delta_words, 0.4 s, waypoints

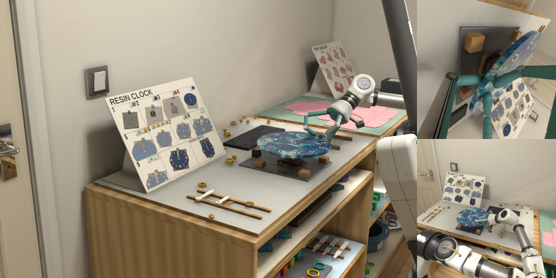R 340 522 1560, -67 61 -41, -52 -79 -33, 20, tips 0 16 188, 14 9 145, -13 10 145. Base. Camera 1418, 0 30 95, 100 0 0

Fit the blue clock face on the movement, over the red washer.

R left 1 down 11 near 2 tipnear 1 tipleft 2 open 8t500514491i500499501m500498501 B500500500
